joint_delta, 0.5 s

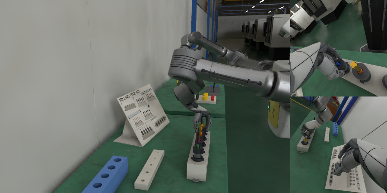R joints 56 82 -24 101 117 -84 -29, 587 -387 354, 0 0 -100, 40 92 0, 8, tips 17 34 123, 18 68 124, 7 47 80, -11 43 71. L joints 102 32 -97 113 130 -40 -58, 430 -86 128, 1 2 -100, 70 72 2, 37, tips 14 -24 134, 26 -77 135, 7 -77 135, -11 -43 71. Torso joints 762. Base. Camera 341 1155 627, 29 -92 -25, -96 -29 -2

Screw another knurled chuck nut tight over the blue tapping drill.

R502501500501500499502501t500500500i499500500m500500500r500500500 L448373606341520087060482t502475494i499513497m499513496r500500495 T499 B500500500
